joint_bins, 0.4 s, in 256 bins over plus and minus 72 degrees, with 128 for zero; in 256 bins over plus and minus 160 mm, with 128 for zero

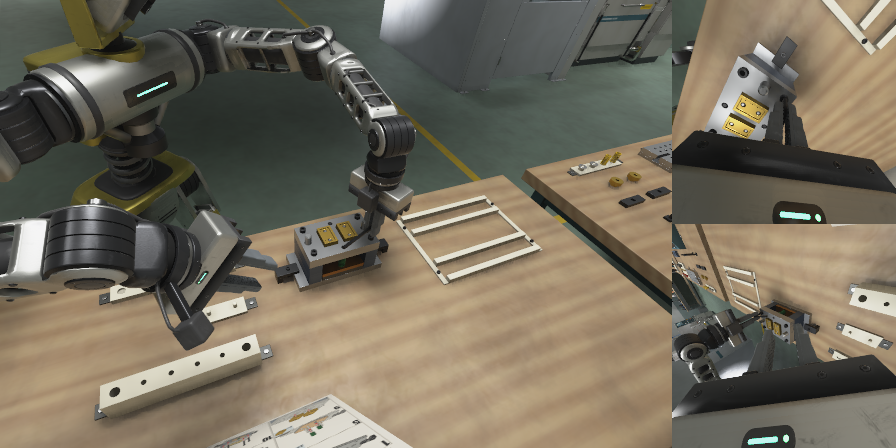R joints 94 65 -81 99 -63 63 -125, 499 -212 238, 30 64 -71, -29 -64 -71, 28. L joints 102 5 -111 49 112 -83 -67, 573 57 131, 0 0 -100, 95 -30 0, 5. Torso joints 412. Base. Camera 696 -438 627, -27 66 -70, 89 45 8

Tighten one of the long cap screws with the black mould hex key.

128 128 128 128 128 128 128 64 127 130 131 131 124 127 104 0 128 128 128 128
